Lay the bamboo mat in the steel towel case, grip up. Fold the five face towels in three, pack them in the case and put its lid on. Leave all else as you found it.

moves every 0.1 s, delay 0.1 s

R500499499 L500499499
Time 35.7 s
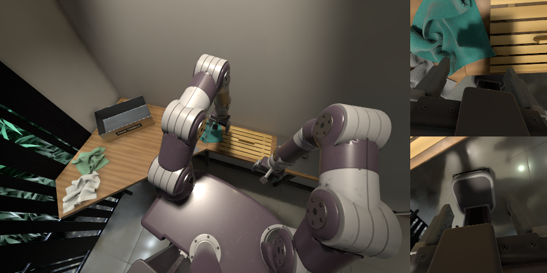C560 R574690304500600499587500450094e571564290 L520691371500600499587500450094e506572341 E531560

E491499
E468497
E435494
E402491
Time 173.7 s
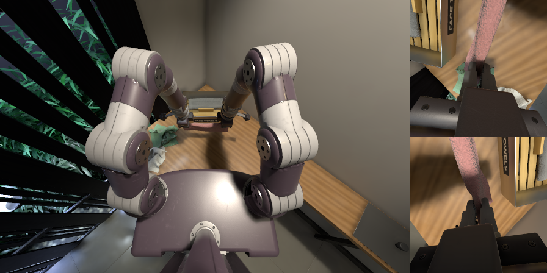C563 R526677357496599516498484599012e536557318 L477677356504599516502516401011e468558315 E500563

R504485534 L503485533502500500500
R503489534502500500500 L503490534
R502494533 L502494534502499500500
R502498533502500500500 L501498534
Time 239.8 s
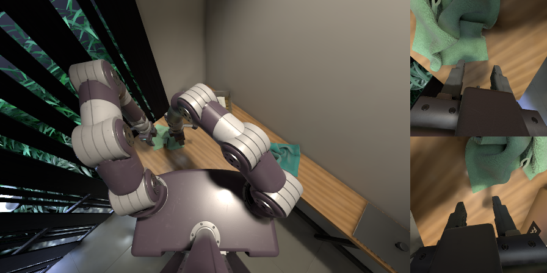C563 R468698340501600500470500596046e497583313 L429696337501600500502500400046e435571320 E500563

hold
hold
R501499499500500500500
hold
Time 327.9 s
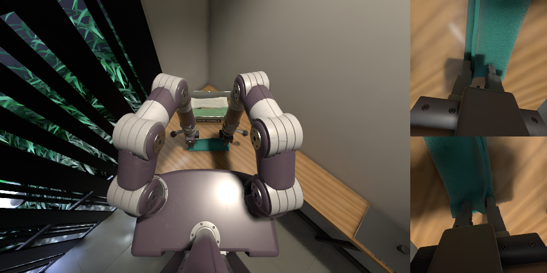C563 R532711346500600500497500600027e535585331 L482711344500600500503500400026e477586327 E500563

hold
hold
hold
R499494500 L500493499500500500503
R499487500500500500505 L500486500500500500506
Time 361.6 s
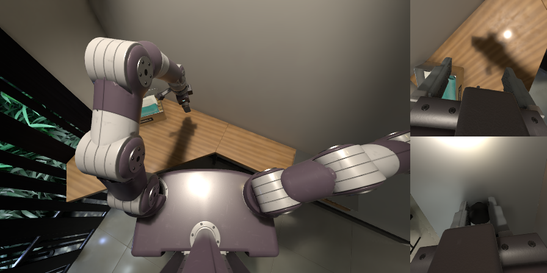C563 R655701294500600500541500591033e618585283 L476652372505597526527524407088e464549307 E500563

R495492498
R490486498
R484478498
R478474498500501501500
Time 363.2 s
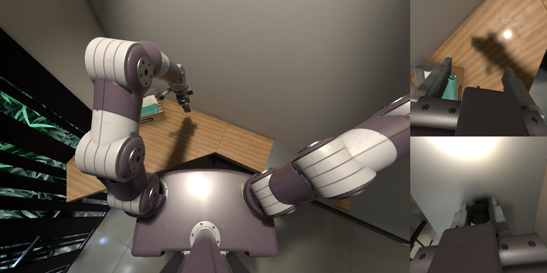C563 R614682298501600500545499589033e595559287 L477652372505597526527524407088e464549307 E500563

R455494514
R454495514
R452495516500500501500
R449496517
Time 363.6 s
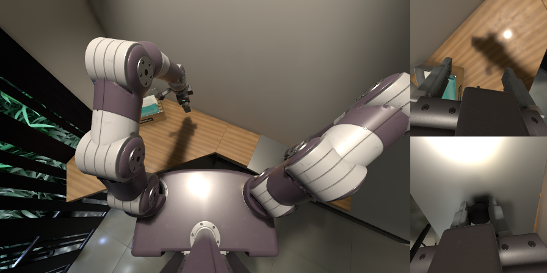C563 R596680304501600500546500589033e585555292 L477652372505597526527524407088e464549307 E500563

R447496518500500501500e463497514 Le500499500
R448497518501501501500e460500508 Le500498500
R455497515e467500506
R466497511e476500506
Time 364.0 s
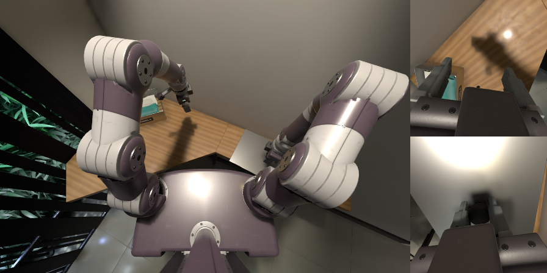C563 R575679311500600500548499588033e570553298 L477652372505597526527524407088e465549307 E500563

R482498506e487500503
R494498502e495501500
R499498500e499501499
Re500501500
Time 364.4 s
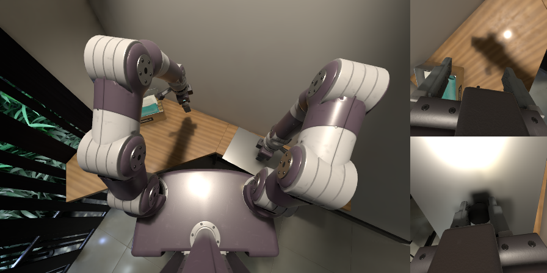C563 R569679313500600500548500588033e564553300 L477652372505597526527524407088e465549307 E500563

hold
hold
B502505507
B505514519
B508526533
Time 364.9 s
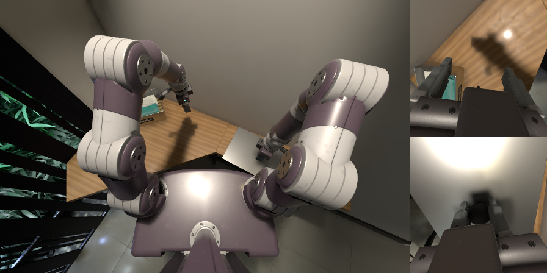C563 R568679313499600500547500588033e563553300 L477652372505597526527524407088e464549307 E500563

B511536545
B513545557
B515552566
B516557573
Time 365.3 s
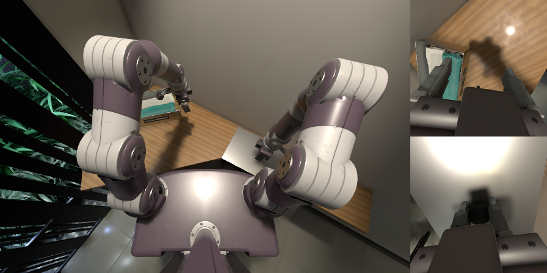C563 R568679313500600500547500588033e562553300 L476652372505597526527524407088e463549307 E500563

B517560577
B516561579
B516560577
B516557574
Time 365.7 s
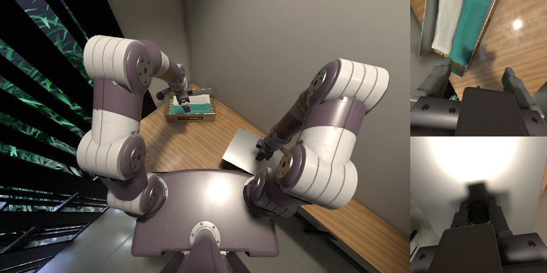C563 R569679313500600500547500588033e564553299 L477652372505597526527523407088e464548306 E500563

B515553568
B513546559
B511538548
B509528536
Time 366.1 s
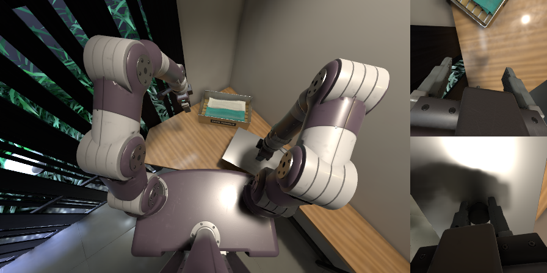C564 R569679313500600500547500588033e565553299 L477652372505597526527523407088e466548306 E500563

B506517522
B502506509
hold
hold
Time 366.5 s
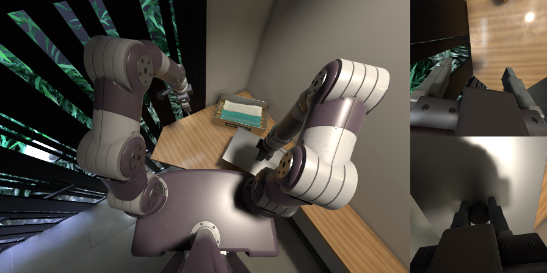C563 R570679313500600500547500588033e566553299 L478652372505597526527523407088e467548306 E500563

hold
hold
R496498501
R493498507500499500500
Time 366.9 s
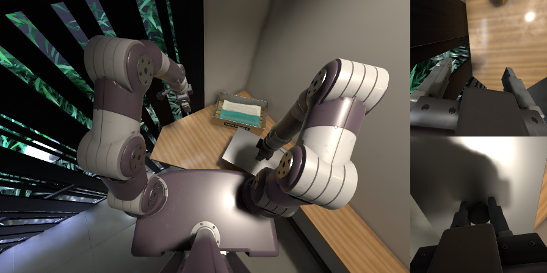C563 R569679313500600500547500588033e564553300 L477652372505597526527524407088e464549307 E500563

R489498515500498500500
R483498525500496500500
R479498532500496500500
R478497538501495500500
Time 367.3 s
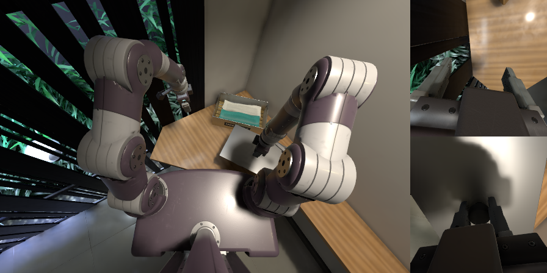C563 R564679319500600499545500589033e560554303 L477652372505597526527524407088e464549307 E500563

R479497538501495500500
R482497537501495500500
R485498536501495500500
R487498535501495501500
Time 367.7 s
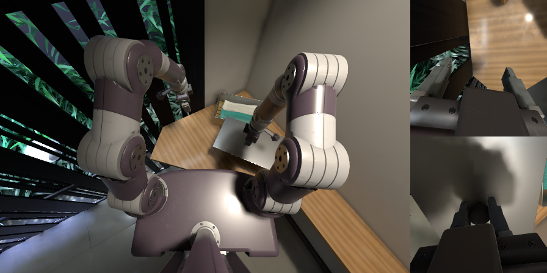C563 R556679334501600500539500592033e554556310 L477652372505597526527524407088e465549307 E500563

R488498535501495501500
R489497534501495500500
R490497534501496500500
R492498534501497500500
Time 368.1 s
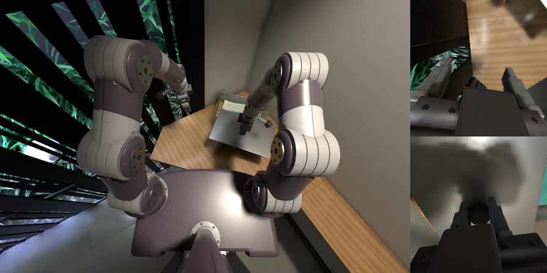C563 R551679349500600500532500595033e551560316 L477652372505597526527524407088e465549307 E500563

R495499534500498500500
R500500535500498500500
R504501536
R508502536501499500500
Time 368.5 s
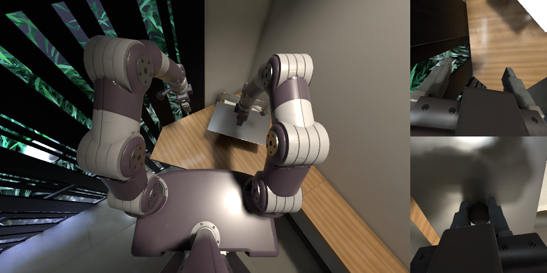C563 R549680364500600499528501596033e550566323 L477652372505597526527524407088e465548307 E500563

R509502535
R510502532501499500500
R510503528
R508503524502499500500
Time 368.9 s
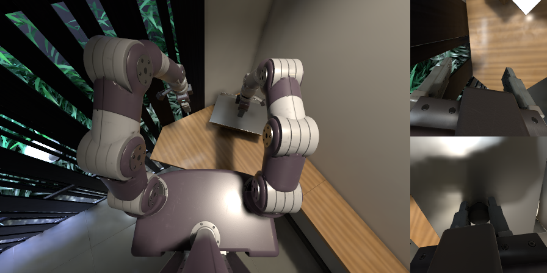C563 R552681379500600499527501596033e551574330 L477652372505597526527524407088e465548306 E500563

R506504520
R505504517
R504505515
R504506514
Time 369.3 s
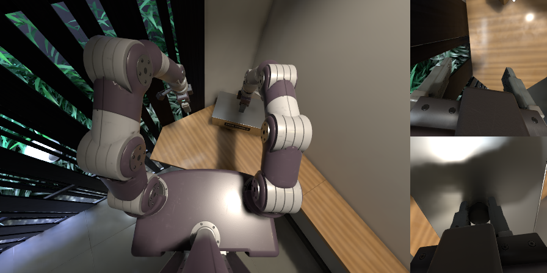C563 R555684388500600500526500597033e553582334 L477652372505597526527524407088e465548306 E500563

R504506512
R503505508
R501503504
R500501501
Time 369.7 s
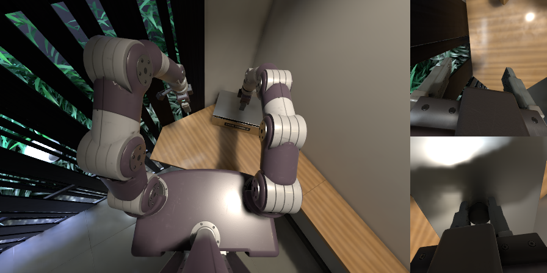C563 R556687393500600500526500597033e554588337 L477652372505597526527524407088e465548306 E500563

hold
hold
R499498498
R499500498
R499501499
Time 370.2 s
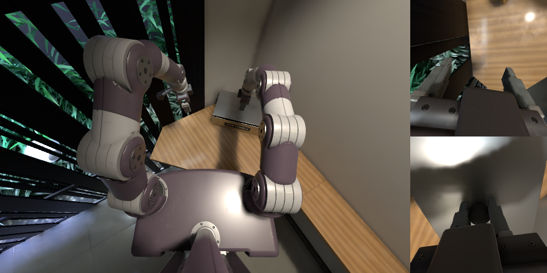C563 R556688394500600500526500597033e554589338 L477652372505597526527523407088e465548306 E500563

R500502499
R500502499
R500503499
R499502499
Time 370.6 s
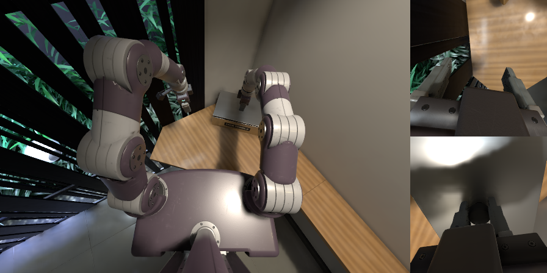C563 R556690394500600500526500597033e554591338 L477652372505597526527523407088e465548306 E500563

R499501499
hold
hold
hold
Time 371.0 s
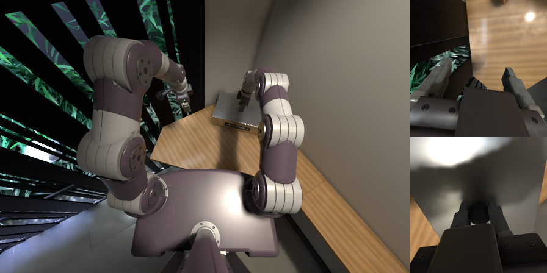C563 R556691394500600500526500597033e554592338 L477652372505597526527523407088e465548306 E500563

hold
R499499499
R499500499
R500500499
R500500499
R500501499
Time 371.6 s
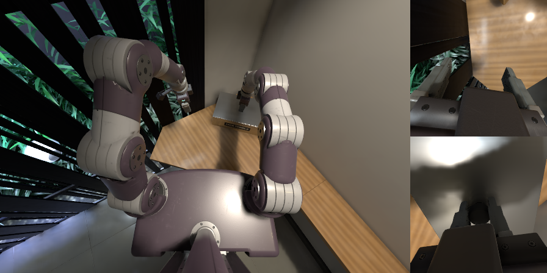C563 R556692394500600500526500597033e554593338 L477652372505597526527523407088e465548306 E500563

R500502499
R500503499
R500504499
hold
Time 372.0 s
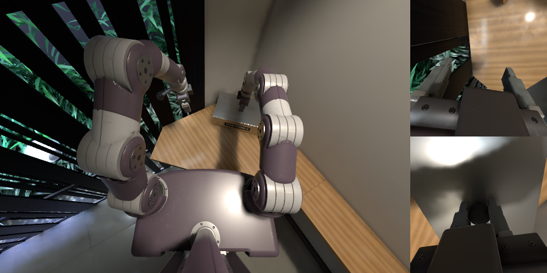C563 R556692395500600500526500597033e554593339 L477652372505597526527524407088e465549307 E500563

hold
R500505499
R500507499
R500508499
R500510499
R500512499
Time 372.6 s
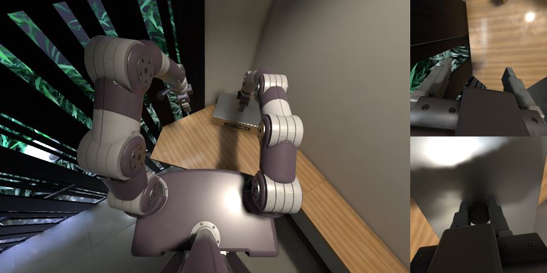C563 R556692396500600501526499597033e554594340 L477652373505596526527524407088e465549308 E500563

R500513499
R500513499
R500514499500500500500
hold
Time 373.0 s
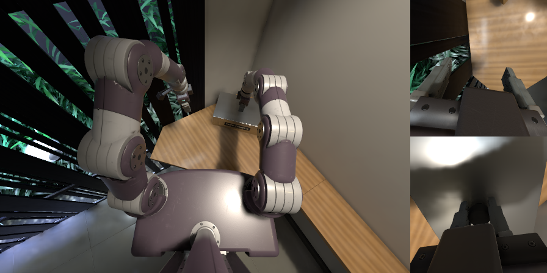C563 R557693396500600500526500597033e554595341 L477652373505596526527524407088e465549308 E500563

hold
R500513499
R500511499
R500509499
R500507499
R500504499
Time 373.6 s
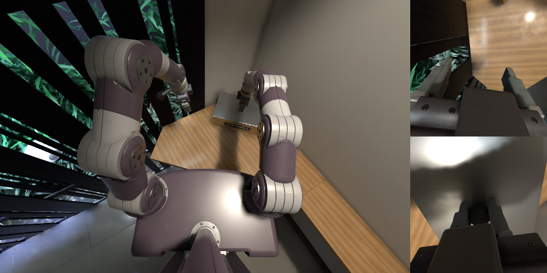C563 R556693396500600500526500597033e554594340 L477652373505596526527524407088e465549308 E500563

R500502499
R500499499
R500497499
R500496499
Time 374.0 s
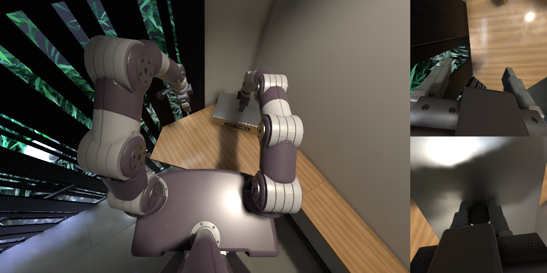C563 R556692395500600500526500597033e554593339 L477652372505597526527523407088e465549307 E500563

R500495499
hold
hold
R499497499
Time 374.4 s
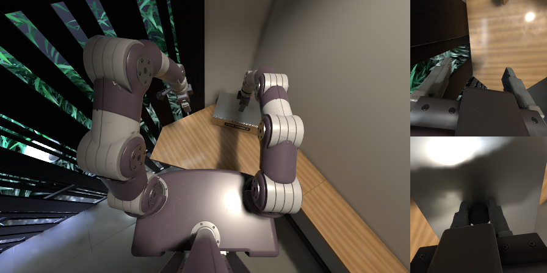C563 R556692394500600500526500597033e554592338 L477652372505597526527524407088e465548306 E500563

hold
hold
R500499499
hold
R499500499
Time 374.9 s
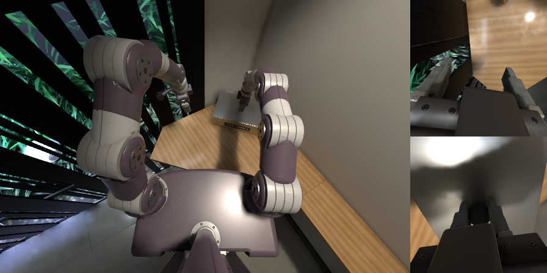C563 R556692394500600500526500597033e554592338 L477652372505597526527523407088e465548306 E500563

R499500499
R499501498
hold
R499500498
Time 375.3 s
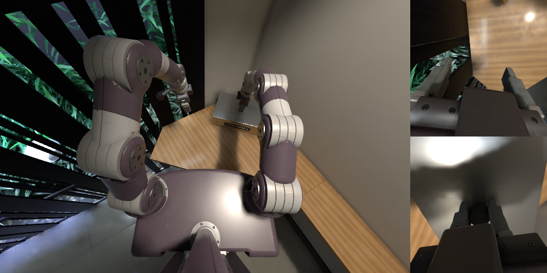C563 R556693394500600500526500597033e554593338 L477652372505597526527523407088e465548306 E500563

R499501499
hold
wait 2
R499501499500500500505
hold
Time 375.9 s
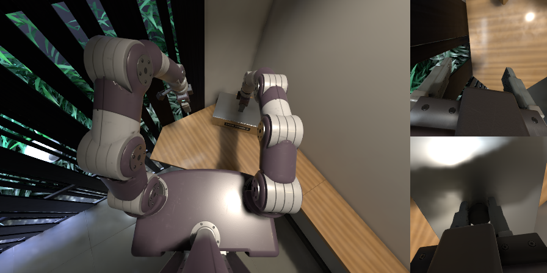C563 R556693395500600500526500597033e554593339 L477652372505597526527524407088e465549307 E500563

R499501499500500500527
hold
hold
hold
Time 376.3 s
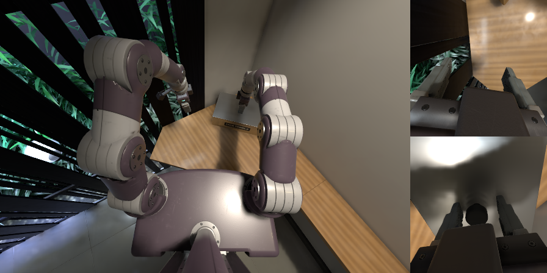C563 R556693395500600500526500597059e554593339 L477652372505597526527524407088e465549307 E500563

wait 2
R499495497500500500506
R499487497500500500515
R500477499
R500473498500500500507
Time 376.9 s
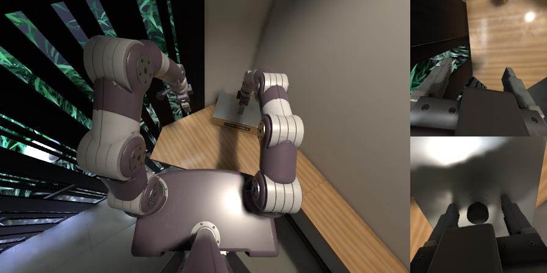C563 R556690394500600500526500597074e554591338 L477652372505597526527523407088e465548306 E500563

R500472496
R500473493500500500503
R502474482
R504474469500500500503
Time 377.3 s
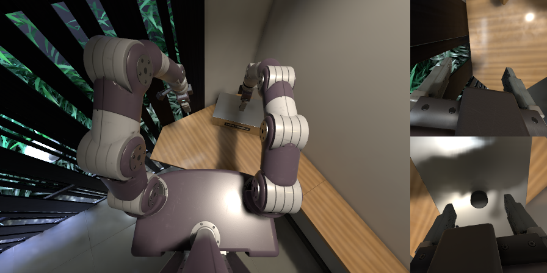C563 R556679393500600500526500597084e554583335 L477652372505597526527523407088e465548306 E500563

R506475457
R507478450
R508482448
R508486449499501500500
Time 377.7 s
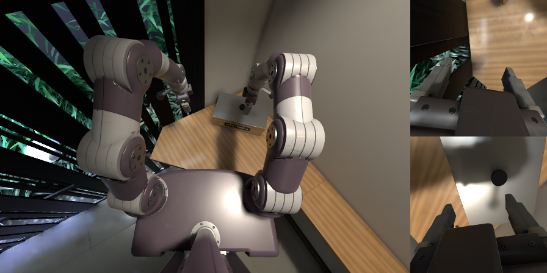C563 R559670378500600501526499597087e555566325 L477652372505597526527523407088e465548307 E500563

R509490450499502500500
R509492451499502500503
R510492451499502500500
R510493450499503499500
